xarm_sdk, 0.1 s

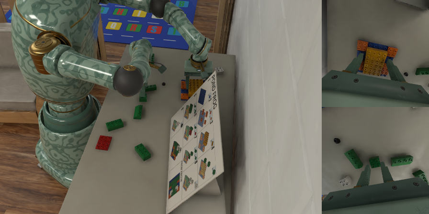R 390 -65 790, 0 -1 -100, 17 -99 1, 30. L 612 -2 793, 1 1 -100, -99 -10 -1, 68. Base. Camera 633 -1115 1790, -11 69 -71, 99 16 0
right.set_servo_cartesian([390.2, -64.5, 790.4, 179.7, 0.2, 9.6])
right.set_gripper_position(230)
left.set_servo_cartesian([611.7, -2.3, 793.5, -179.3, 0.4, -84.3])
left.set_gripper_position(523)
base.move(0.0, 0.0, 0.0)

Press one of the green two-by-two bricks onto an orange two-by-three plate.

right.set_servo_cartesian([389.9, -64.2, 790.4, 179.7, 0.2, 9.5])
left.set_servo_cartesian([614.7, 33.6, 811.8, -179.3, 0.0, -90.8])
base.move(0.1, 0.1, 0.0)
